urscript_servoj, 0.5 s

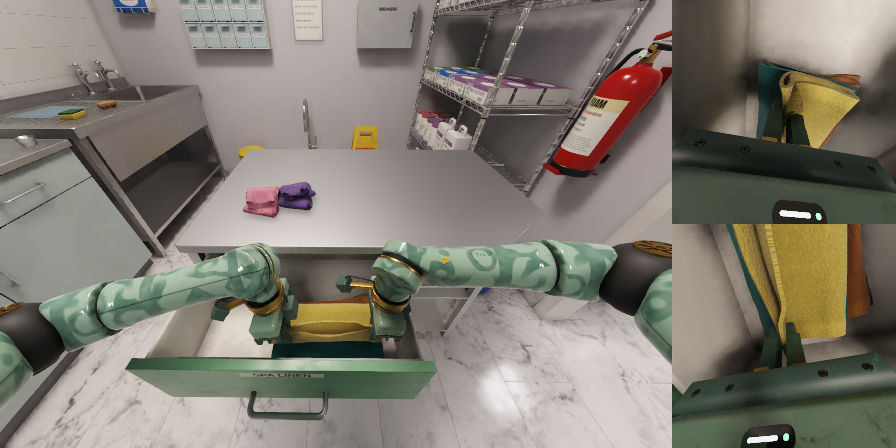R joints 94 32 -98 112 -128 89 -35, 449 -82 729, -5 11 -99, 100 1 -5, 8. L joints 74 37 -76 115 104 -106 18, 444 106 728, -6 -15 -99, 100 0 -7, 7. Torso joints 181. Base. Head 0 40. Camera 226 0 1222, 77 0 -64, 0 -100 0
servoj([1.6357, 0.5541, -1.7169, 1.9517, -2.2322, 1.5483, -0.6093]) # right
rq_move(237) # right
servoj([1.2984, 0.6452, -1.3291, 2.0023, 1.8148, -1.8416, 0.3059]) # left
rq_move(238) # left
set_torso([0.181])
set_base([0.000, 0.000, 0.0000])
set_head([-0.0005, 0.6966])

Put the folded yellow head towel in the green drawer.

servoj([1.6366, 0.5535, -1.7161, 1.9491, -2.2293, 1.5489, -0.6122]) # right
rq_move(184) # right
servoj([1.2999, 0.6446, -1.3286, 2.0001, 1.8174, -1.8424, 0.3049]) # left
rq_move(178) # left
set_base([0.000, 0.000, -0.0001])
